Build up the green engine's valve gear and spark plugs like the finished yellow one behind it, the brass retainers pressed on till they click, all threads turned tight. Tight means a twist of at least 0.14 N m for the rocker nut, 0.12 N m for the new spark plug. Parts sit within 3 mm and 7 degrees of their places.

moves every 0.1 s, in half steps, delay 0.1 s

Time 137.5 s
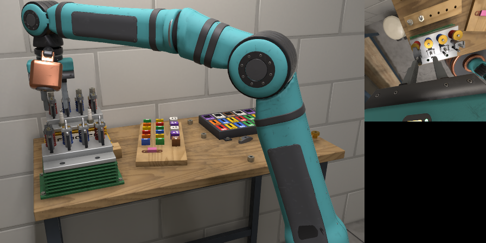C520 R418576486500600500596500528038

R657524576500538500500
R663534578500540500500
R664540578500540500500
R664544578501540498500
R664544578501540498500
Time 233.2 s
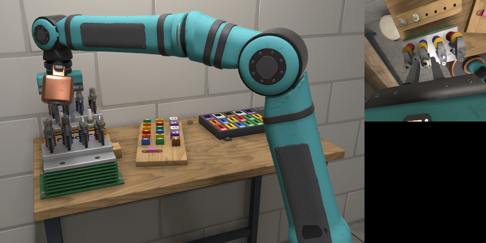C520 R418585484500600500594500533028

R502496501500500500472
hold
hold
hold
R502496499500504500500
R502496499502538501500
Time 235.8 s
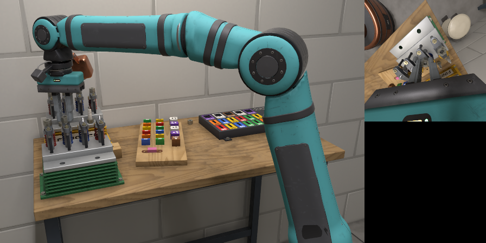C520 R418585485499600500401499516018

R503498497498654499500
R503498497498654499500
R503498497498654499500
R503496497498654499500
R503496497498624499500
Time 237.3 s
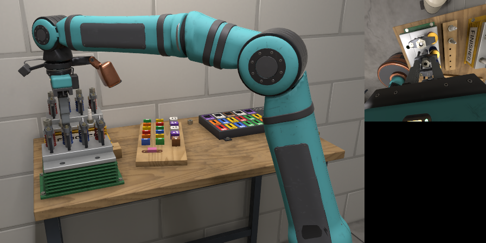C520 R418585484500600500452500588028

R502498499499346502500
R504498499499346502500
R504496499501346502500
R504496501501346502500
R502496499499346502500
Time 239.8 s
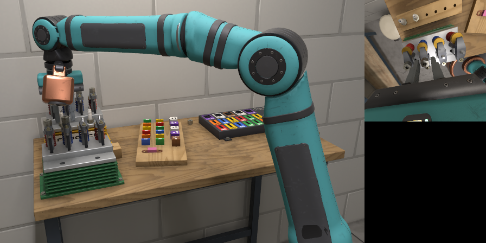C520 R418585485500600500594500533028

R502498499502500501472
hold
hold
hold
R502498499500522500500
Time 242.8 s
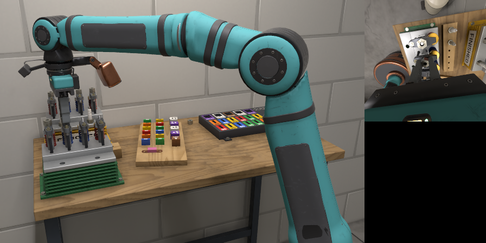C520 R418586485499600500475500597018

R502498499498598499500
R502498499498554499510
hold
hold
R502496499500502500500
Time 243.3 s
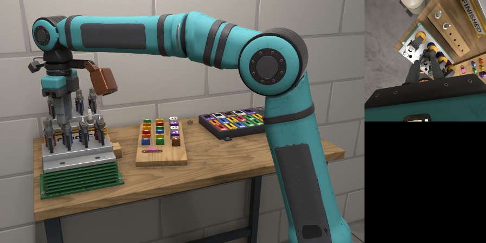C520 R418586484500600500518500598028

R504496499500488500500
R502496499500446500500
R502496499500400500500
R502496499500368500500
R502496499499354502500
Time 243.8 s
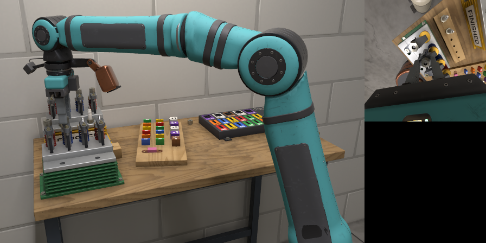C520 R418586484500600500478500598028

R504496499499348502500
R504498499499346502500
R502498499500346500500
R502498499502346501500
R502496499501346502500
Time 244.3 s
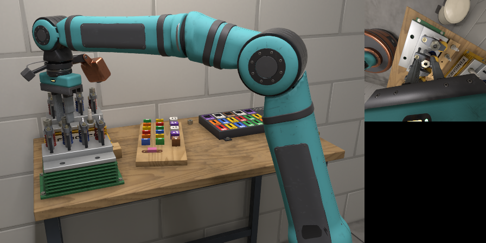C520 R418586484501600499409501541028

R502496499499346502500
R504496499499346502500
R502498501499346502500
R502498501499346502500
R504496501499346502500
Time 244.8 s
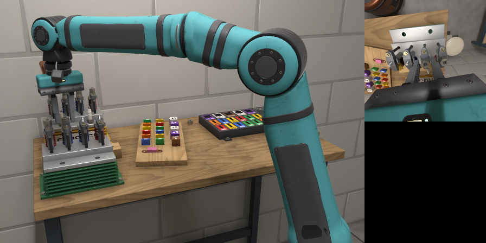C520 R418586484501600500418500442028

R504496499499346502500
R504496499499346502500
R502496499500346500500
R502498499500346500500
R502498499498346499500
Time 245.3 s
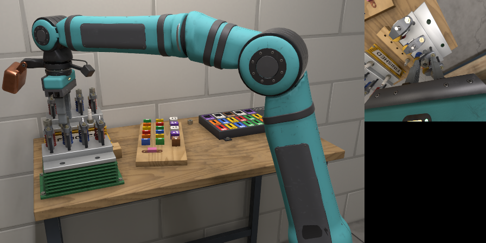C520 R418586484500600501508501400028

R502498501498346499500
R502496501498346499500
R502496501498346501500
R502496499499346502500
R504496499499346502500
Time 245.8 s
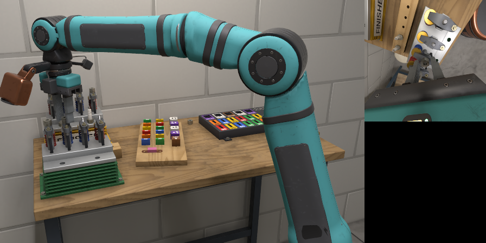C520 R418586484500600500590500456028

R502496499500354500500
R502498499500392500500
hold
hold
hold
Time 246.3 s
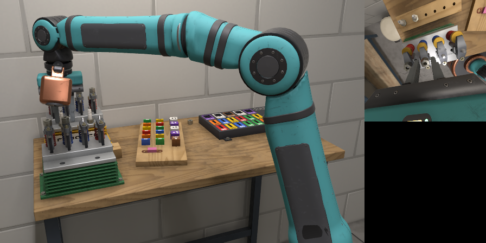C520 R418586484499600500595501531028

hold
hold
R502496499500500500472
hold
hold
hold
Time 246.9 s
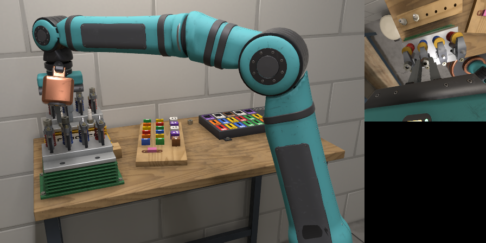C520 R418586484500600500594500533018

R502496501500508500500
R502496501500546500500
R502496501500590500500
R502496501500626500500
R504496499501644498500
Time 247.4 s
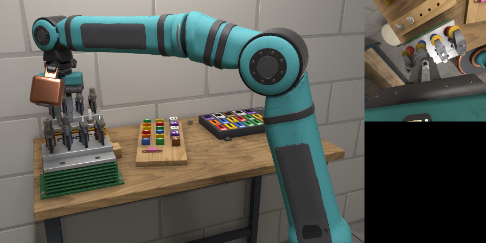C520 R418586484500600500600500497018

R504496499501652498500
R504496499501654498500
R504496499500654500500
R504496499500654500500
R504496499500654500500
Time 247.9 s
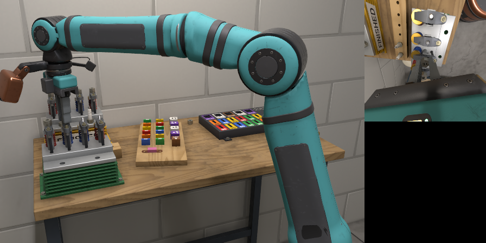C520 R417586484500600500558500418018

R504496499501654498500
R505496497501654498500
R505496497501654498500
R505496497501654498500
R505496497501654498500
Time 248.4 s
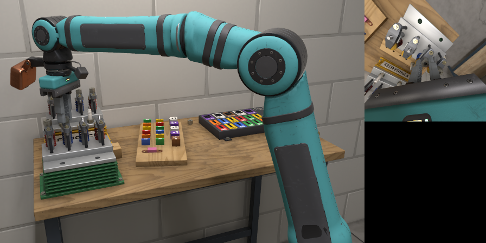C520 R417586485500600500459500409018

R505496497501654498500
R505496497501654498500
R505496497501654498500
R505496497499654498500
R503496497499654498500
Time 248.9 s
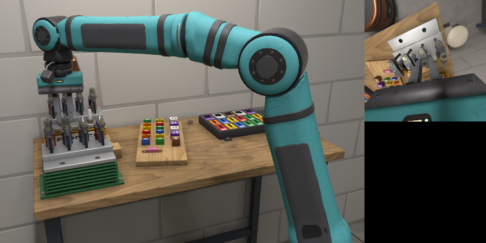C520 R418586485499600500401499489018

R503496497499654498500
R503496497499654498500
R503496497498654499500
R503496497498654499500
R503496497498654499500
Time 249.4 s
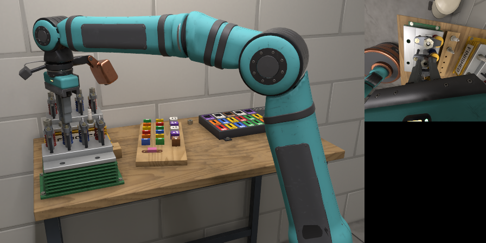C520 R418586485499600500440499580018

R501496496498650499500
R501496496498616499500
R501496498498572499510
hold
hold
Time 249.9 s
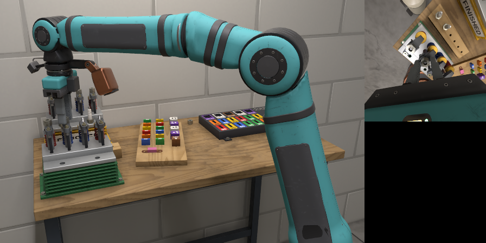C520 R418586484500600500516500599028

R504498499
R504498499500498500500
R504498499500462500500
R502496499500416500500
R502496499500376500500
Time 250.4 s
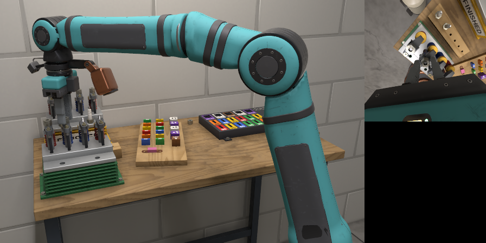C520 R418586484500600500503500600028

R502496499499356502500
R502498499499348502500
R502498499499346502500
R502496499500346500500
R502496499500346500500
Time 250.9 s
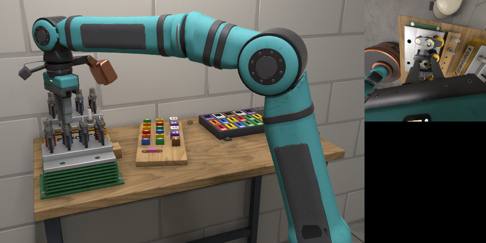C520 R418586484500600499424501565028

R504496499499344502500
R504496499499344502500
R504496499499344502500
R502498499499346502500
R502498501499346502500
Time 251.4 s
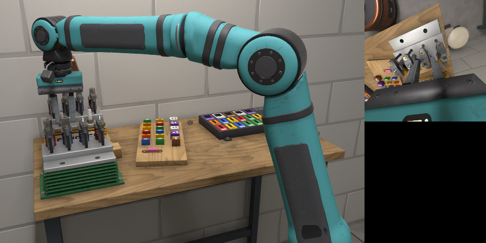C520 R418586484501600500406501467028

R502498501499344502500
R502496501499344502500
R502496499499344502500
R504496499499346502500
R504496499499346502500
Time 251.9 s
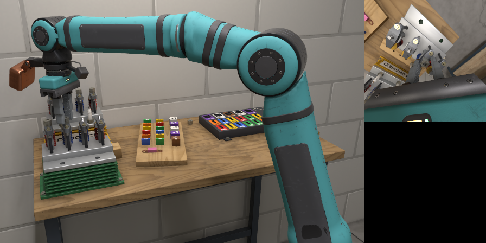C520 R418586484501600500482500402028

R504498499498346501500
R502498501498348499500
R502498501498382499500
R502496501500426500500
R502496499
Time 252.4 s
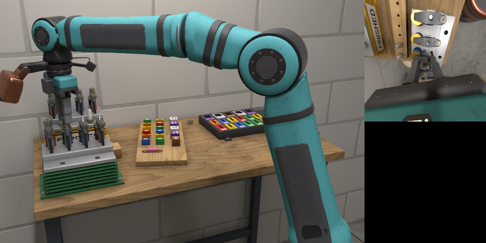C520 R418586485500600500572500431028

hold
hold
hold
R502498499500500500472
hold
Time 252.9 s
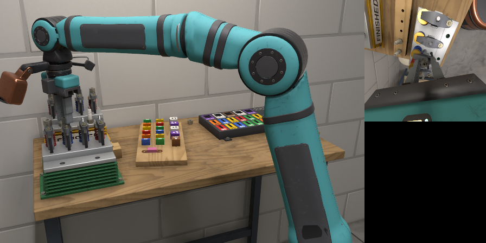C520 R418586484500600500576500435027

hold
hold
R504496499500504500500
R504496499500536500500
R504498499500578500500
R504498499500616500500
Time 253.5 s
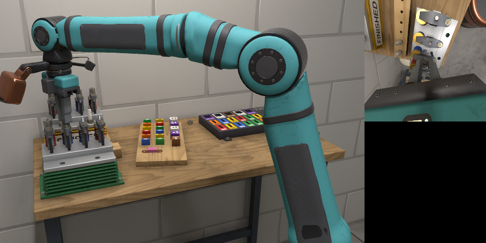C520 R418586485500600500570500429018

R504498499500636500500
R504498499500642500500
R505498497500646500500
R505498497500646500500
R505498497500646500500
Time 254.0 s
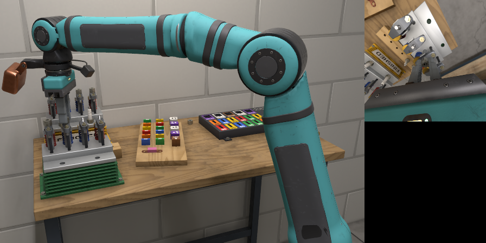C520 R418586485500600500488500401018

R505498497500646500500
R505498497501646498500
R505498497501648498500
R505498497501648498500
R503498497501648498500
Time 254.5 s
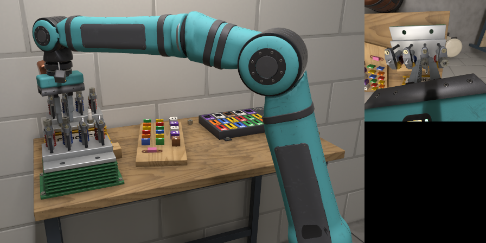C520 R418586485500600500407500464018

R503498497501646498500
R503498497501646498500
R503498497501644498500
R503498497501620498500
R503496497499586498500
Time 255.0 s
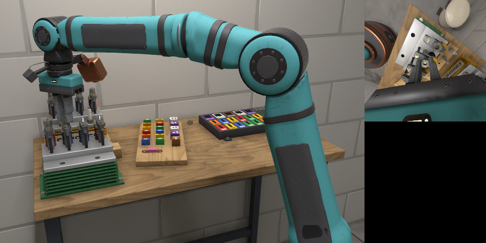C520 R418586485499600500412499548018

R503496497499558498500
R503498497498542499500
R503498497498536499500
R503496497498534499500
R503496497498534499500
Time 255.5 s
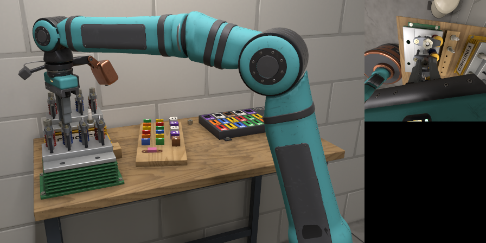C520 R418586485499600500438500579018

R503496497498534499500
R503496497498532499500
R503496497498532499500
R503496497498532499500
R503496497498532499500
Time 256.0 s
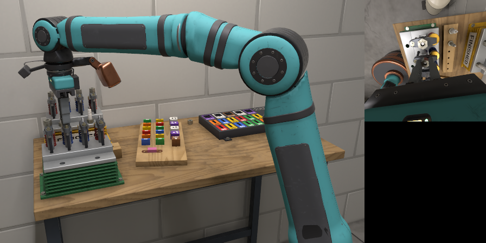C520 R418586485499600500455500589018

R503496497498532499500
R503496497498534499500
R503496497500530500500
R503496497500524500500
R502496499500492500500
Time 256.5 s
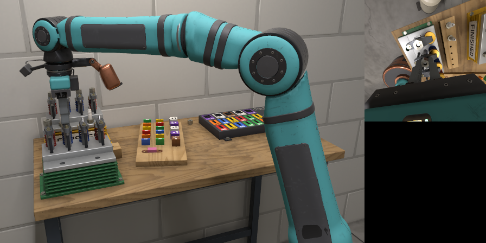C520 R418586485500600500473500596018

hold
hold
hold
hold
R502496499500496500510
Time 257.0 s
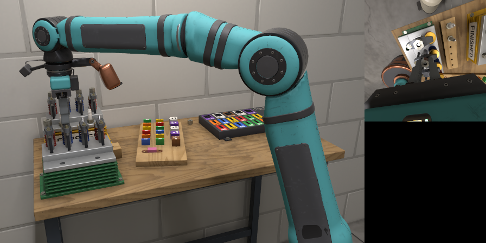C520 R418586485500600500469500595018

hold
R502496499500498500500
hold
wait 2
R504476499
R506456502500498500508
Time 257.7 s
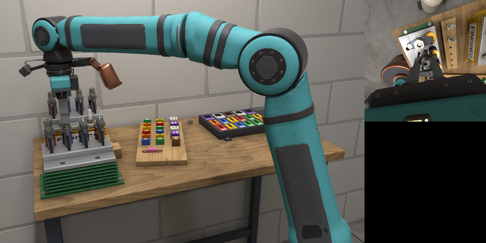C520 R418585484500600500468500595028

R511438512499490502500
R522436525499474502500
R543454552500448500500
R563476577500422500500
R581502599500402500500
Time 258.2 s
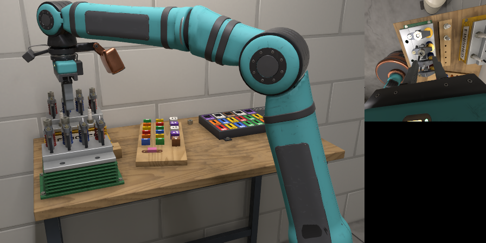C520 R421576489500600500453500588036

R590522610500390500500
R593534615500384500500
R595538616502382501500
R596540618501380502500
R598542619501380502500
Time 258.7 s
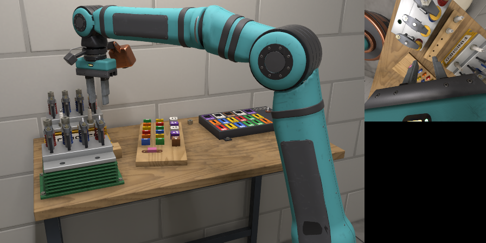C520 R438581511500600499406500533036

R597542621502380501500
R596544620502382501500
R596542618502382501500
R596542618502380501500
R596542618500380500500
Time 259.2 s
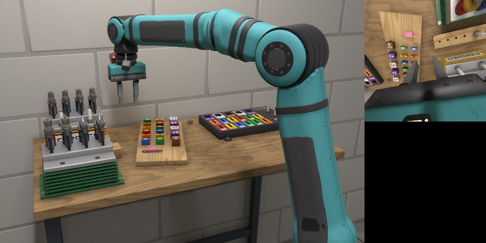C520 R456590534500600499411500455036

R596542618500380500500
R596542620500380500500
R596542618502380501500
R596542618502380501500
R596542618501380502500
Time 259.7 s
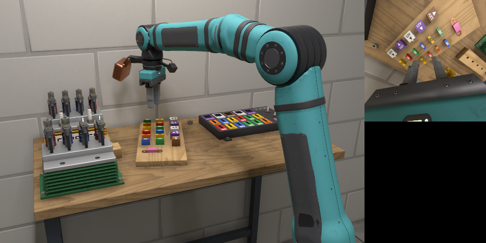C520 R474599557501600500471500404036

R594542618500380500500
R594544620500380500500
R594542618500382500500
R592544617500382500500
R587546607500390500500
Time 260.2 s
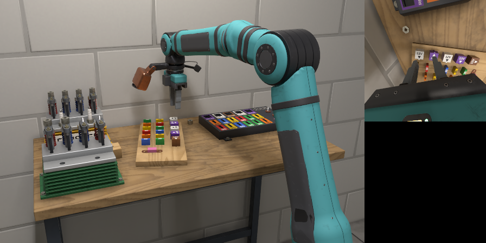C520 R492608581500600500549500413036

R576550596500404500500
R557552569502430501500
R535550542502456501500
R517536520502476499500
R508520507501490498500
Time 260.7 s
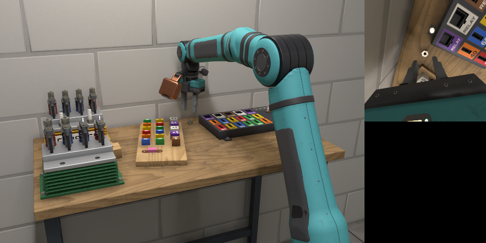C520 R505618596499600500587501451036

hold
hold
hold
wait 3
R497496497
hold
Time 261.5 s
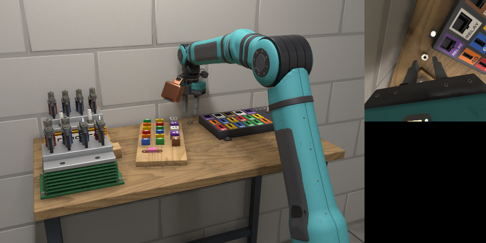C520 R505619597500600500588500452036

hold
R499498498
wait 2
R501520496
R501540496500502500500
R501556496
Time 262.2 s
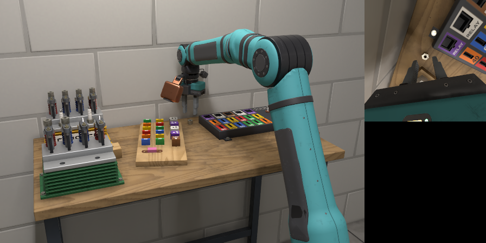C520 R505621596500600500588500452036

R501554498
R501538498
R501520498
hold
hold
